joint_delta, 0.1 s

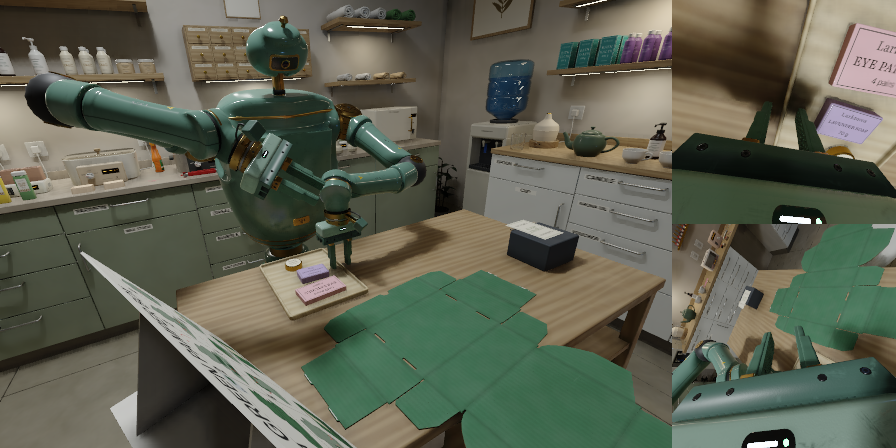R joints -37 122 46 119 -62 22 8, 532 -152 282, 46 71 -54, 53 -70 -47, 30. L joints 74 12 -86 105 103 -117 -57, 391 -11 21, 1 0 -100, -11 -99 0, 34. Torso joints 266. Camera 1022 -426 444, -78 50 -38, 56 83 -5

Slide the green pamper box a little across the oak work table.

R500499499501500499500500 L495501499500492503497500
